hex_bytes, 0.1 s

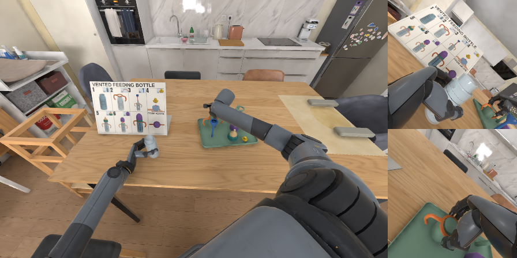R 119 543 652, 0 100 -1, -6 1 100, 51, tips 17 11 124, 26 79 125, 6 79 125, -13 41 60. L -207 551 439, 85 12 51, 51 0 -86, 47, tips 17 -13 124, 26 -76 125, 6 -77 124, -15 -79 121. Head -30 45. Camera 618, 0 70 71, 100 0 0

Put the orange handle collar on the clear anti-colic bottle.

8027FF74C8008008009F3800800800800800800800800800800800800800800800800800800AAC800800800800800800800800800800800800800800
